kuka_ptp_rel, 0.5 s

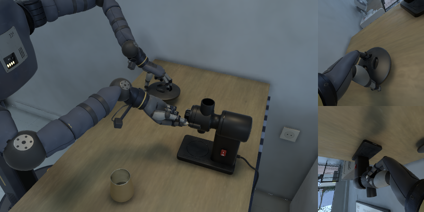R joints 65 23 -75 90 16 -63 -80, 709 -70 168, 98 -20 0, 9 47 -88, 0, tips 13 36 124, 16 57 125, 7 44 67, -9 40 60, -21 40 54. L joints 94 55 -123 108 -146 49 -92, 570 278 48, 8 0 -100, -99 -9 -8, 88, tips 14 8 124, 24 -95 125, 6 -97 126, -10 -42 56, -22 -42 51. Torso joints 730. Base. Camera 730 -697 717, -12 78 -61, 99 16 1

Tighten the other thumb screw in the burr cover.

R: PTP_REL {A1 -3.60, A2 2.16, A3 3.47, A4 1.80, A5 -2.50, A6 7.04, A7 6.72}
R: GRIP(0.5)
R: SET_thumb({thumb_x 1.1, thumb_y 0.5, thumb_z 0.6})
R: SET_middle({middle_x 0.1, middle_y 1.2, middle_z -3.2})
R: SET_ring({ring_x -1.0, ring_y 1.0, ring_z -0.7})
R: SET_little({little_x -0.4, little_y 1.2, little_z -1.1})
L: PTP_REL {A1 0.02, A2 -0.01, A3 0.01, A4 0.08, A5 -0.02, A6 0.10, A7 0.04}
L: GRIP(73.5)
